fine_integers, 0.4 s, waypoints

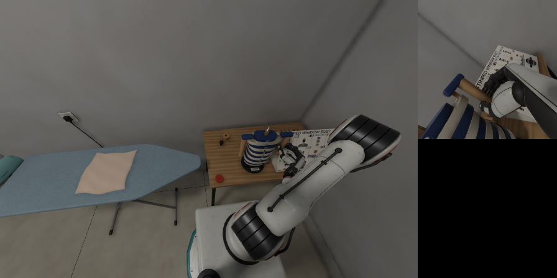R 469 -373 237, 99 12 -9, 12 -99 -1, 19, tips 21 46 176, 33 87 177, 9 87 177, -15 61 80, -29 55 76. Base. Camera 17 144 921, 64 -8 -76, -13 -99 0
46915,-37299,23690,-22539,-1213,-20572,1946,2122,4598,17590,3346,8690,17742,892,8657,17653,-1453,6127,8033,-2945,5491,7560,0,0,0

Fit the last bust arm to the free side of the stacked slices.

49155,-36781,23161,-22526,-1084,-20532,481,2502,7208,16690,3108,7243,17229,813,7357,17058,-1485,6163,7919,-2810,5483,7636,5,7,0
